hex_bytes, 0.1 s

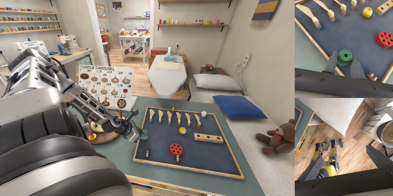R 405 83 -166, 0 100 0, 64 0 -77, 110. L -17 495 396, 61 72 33, 47 0 -88, 30. Base. Head 50 34. Camera 538, 0 56 83, 100 0 0

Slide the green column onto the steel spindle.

8008008008008008000008347C374E7E380181CFFF800800800800800
